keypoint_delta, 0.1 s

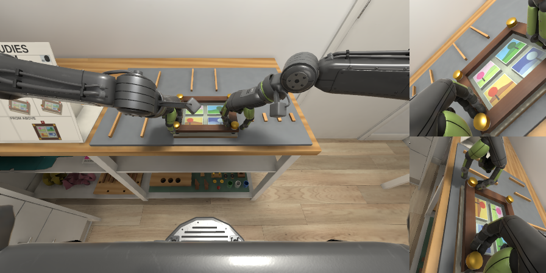R 98 384 327, 1 100 -2, -91 1 41, 29, tips 15 25 124, 24 69 125, 7 69 125, -10 40 66, -21 40 59. L -95 384 326, 0 100 -1, -15 -1 -99, 30, tips 15 -24 124, 24 -69 125, 6 -69 125, -10 -40 66, -21 -39 59. Base. Head 0 54. Camera 457, 0 81 59, 100 0 0

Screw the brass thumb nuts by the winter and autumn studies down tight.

R500500500501500517501500483t499500500i500500500m500500500r500500500l501500499 L502501500516500496481500504t500500500i500500500m500500500r500500500l500500500 B500500500 E501500
